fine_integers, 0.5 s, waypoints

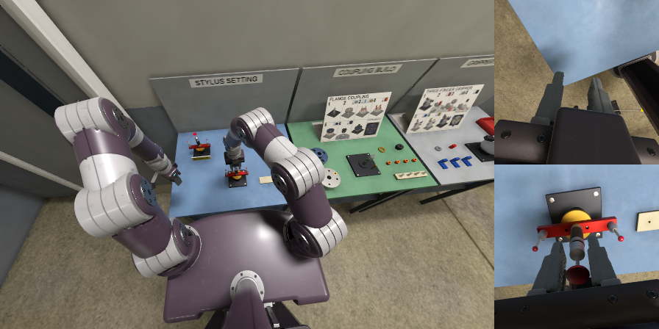R 454 9 1014, 0 -1 -100, 7 -100 1, 30. L 372 298 1081, 1 0 -100, -56 -83 0, 34. Base. Camera 10 -5 1794, 50 -5 -86, -11 -99 0
45356,885,101440,31301,1125,-46,3013,37241,29763,108089,-29990,9254,-93,3378,0,0,0

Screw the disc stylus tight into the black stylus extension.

45341,804,101453,31085,4010,-54,3013,37239,29773,108088,-29987,9252,-92,3378,-8,1,1
